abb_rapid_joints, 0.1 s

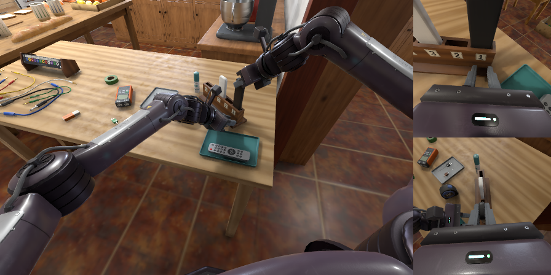R joints 82 71 -64 104 -67 -11 -76, 608 -311 987, 67 18 -72, 26 -97 0, 12. L joints 74 -7 -81 52 -38 3 -116, 589 -281 845, 21 -78 -59, -97 -26 0, 24. Torso joints 608. Camera 129 -29 1318, 63 -22 -74, -33 -95 0
T_ROB_R: MoveAbsJ [82.2,70.8,-63.6,104.3,-66.7,-10.5,-75.9], vmax, fine, tool0;
T_ROB_R: g_MoveTo 11.5;
T_ROB_L: MoveAbsJ [74.2,-6.8,-81.3,51.7,-37.9,2.7,-115.9], vmax, fine, tool0;
T_ROB_L: g_MoveTo 23.8;
Set_torso [608.2];

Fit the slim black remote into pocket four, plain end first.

T_ROB_R: MoveAbsJ [87.3,68.1,-61.0,101.4,-74.1,-8.8,-74.8], vmax, fine, tool0;
T_ROB_R: g_MoveTo 0.0;
T_ROB_L: MoveAbsJ [74.1,-7.1,-81.7,51.1,-38.3,2.7,-115.9], vmax, fine, tool0;
